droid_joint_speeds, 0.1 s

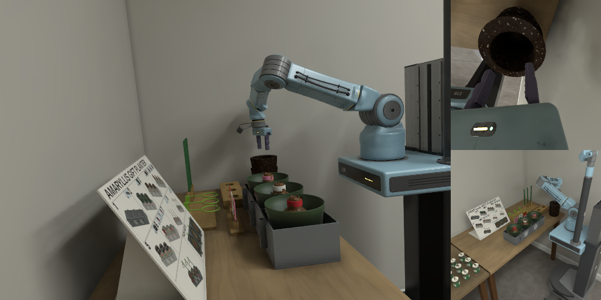R joints -5 64 -74 105 44 82 43, 454 -313 198, 0 0 -100, 36 -93 0, 55. Torso joints 581. Base. Camera 684 1058 369, -5 -99 -12, -99 6 -9

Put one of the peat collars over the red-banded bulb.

[0.03, 0.19, 0.04, 0.02, 0.22, -0.02, -0.10, 0.23, 0.004, 0.000, 0.000, 0.00]
